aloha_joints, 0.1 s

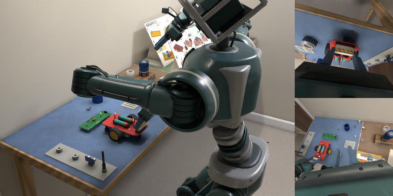R joints 115 79 -82 138 -89 73 38, 392 -224 318, 62 29 -73, 42 -91 0, 26. L joints 93 12 -112 137 -130 93 -51, 316 35 79, 53 0 -85, 0 100 0, 53. Torso joints 365. Base. Camera -257 911 745, 47 -75 -47, -85 -52 0
[1.627, 0.217, -1.962, 2.389, -2.264, 1.623, -0.888, 0.48, 2.002, 1.379, -1.439, 2.405, -1.546, 1.274, 0.667, 0.23, 0.365, 0.000, 0.000, 0.000]

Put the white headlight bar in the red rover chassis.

[1.619, 0.216, -1.975, 2.383, -2.280, 1.617, -0.886, 0.39, 2.001, 1.379, -1.440, 2.404, -1.546, 1.274, 0.666, 0.23, 0.365, 0.000, 0.000, 0.000]
